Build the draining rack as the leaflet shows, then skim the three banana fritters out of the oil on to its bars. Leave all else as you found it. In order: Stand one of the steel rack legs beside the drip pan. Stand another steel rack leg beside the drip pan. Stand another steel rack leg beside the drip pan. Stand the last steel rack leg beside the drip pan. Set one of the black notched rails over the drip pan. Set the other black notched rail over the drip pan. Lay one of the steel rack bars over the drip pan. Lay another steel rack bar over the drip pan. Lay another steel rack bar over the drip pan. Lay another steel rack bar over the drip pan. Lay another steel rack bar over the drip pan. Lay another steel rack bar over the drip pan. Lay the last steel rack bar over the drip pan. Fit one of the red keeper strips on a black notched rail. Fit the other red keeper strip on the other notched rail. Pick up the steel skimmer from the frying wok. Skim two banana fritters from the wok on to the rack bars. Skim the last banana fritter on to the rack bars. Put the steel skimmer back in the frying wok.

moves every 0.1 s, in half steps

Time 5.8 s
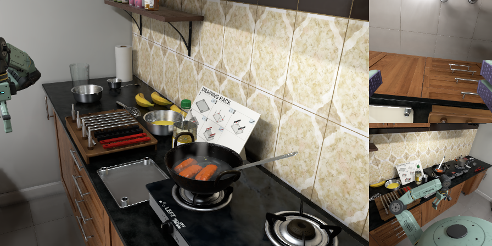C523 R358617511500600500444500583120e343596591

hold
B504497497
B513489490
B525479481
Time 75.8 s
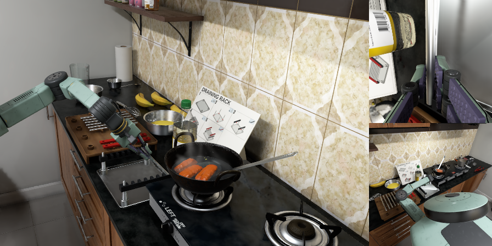C523 R467654540554579531432562461011e377608591

hold
hold
R500500500500500500510
R500500500500500500508
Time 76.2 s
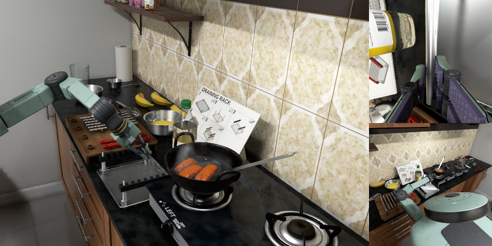C523 R467654540554579531432562461012e377608591

hold
hold
R497496499
R491474495499494503500
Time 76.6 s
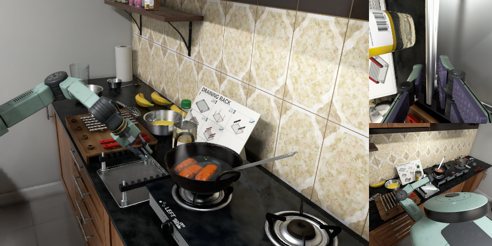C523 R467653540553579531432562461019e377608591

R483452496496486506505
R478438515490470508500
R477440546483454511500
R474464581479446512500
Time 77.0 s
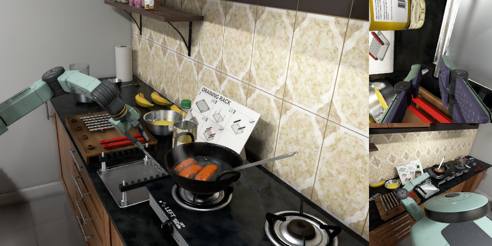C523 R463641546540585535440553440024e376603588

R469486607477444511500e472506532
R465500619476442509500e463520547
R465502619475444508500
R463502620475444508500
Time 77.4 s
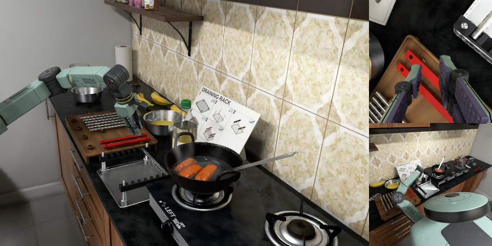C523 R455641570521593531467537413024e369605596

R465500619475444508500
R463500620476442509500
R463502620476442509500
R466502616477444507500
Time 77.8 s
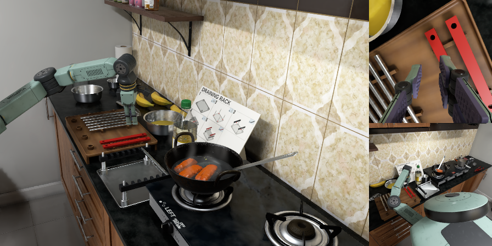C523 R448641594505598519504519402024e362608603

R464504617477444507500
R467510607478448504500e474502517
R471518597479452502500e474502515
R480516574484462498500
